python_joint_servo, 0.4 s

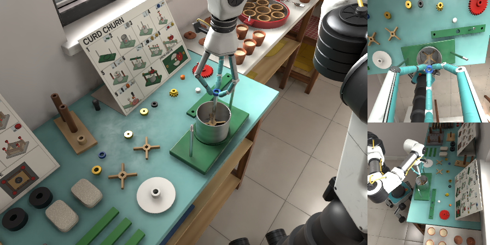R joints 80 121 -79 138 -85 87 14, 183 -415 1011, -1 0 -100, -100 -6 1, 18, tips 0 -14 199, 13 8 199, -14 8 199. Torso joints 392. Base. Camera 401 134 1556, -14 -63 -76, -98 22 0
arm.servo_j([1.397, 2.119, -1.373, 2.412, -1.482, 1.527, 0.243])
arm.gripper.move(0.018)
arm.move_thumb(0.000, -0.014, 0.199)
arm.move_index(0.013, 0.008, 0.199)
arm.move_middle(-0.014, 0.008, 0.199)
torso.move(0.392)
base.move(0.000, 0.000, 0.000)

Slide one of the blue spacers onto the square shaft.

arm.servo_j([1.390, 2.128, -1.407, 2.409, -1.510, 1.490, 0.223])
arm.gripper.move(0.003)
arm.move_thumb(0.000, -0.005, 0.196)
arm.move_index(0.000, 0.003, 0.194)
arm.move_middle(0.001, 0.000, 0.193)
